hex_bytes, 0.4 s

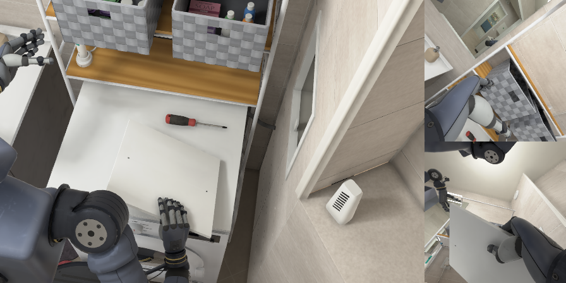R -68 1274 510, -26 -12 96, 15 -98 -8, 2, tips 19 37 124, 21 56 126, 2 51 125, -12 48 120, -27 48 109. L -357 933 771, 91 4 42, 42 -20 -89, 96, tips 15 12 123, 21 -106 124, 4 -106 125, -13 -107 122, -28 -104 102. Camera 1442, 5 87 49, 100 -6 0

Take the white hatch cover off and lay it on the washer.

97A6127DF9CE924583FFF7EC7F980B7FF7F27F68008008007FF7F37FB800800800800800800800800800000800800800800800800800800800800800800800800800
